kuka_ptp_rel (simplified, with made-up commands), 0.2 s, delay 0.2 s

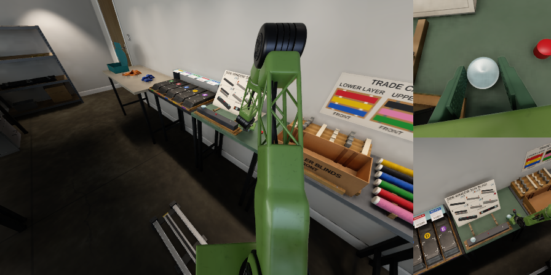R joints 7 41 117 45 -27 158, 905 -175 919, 60 -39 -70, -55 -84 0, 49. Torso joints 626. Base. Camera 25 191 1558, 77 -3 -63, -4 -100 0

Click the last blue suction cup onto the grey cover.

PTP_REL {A1 -0.01, A2 -0.78, A3 -0.07, A4 1.10, A5 0.56, A6 -1.23}
GRIP(36.5)
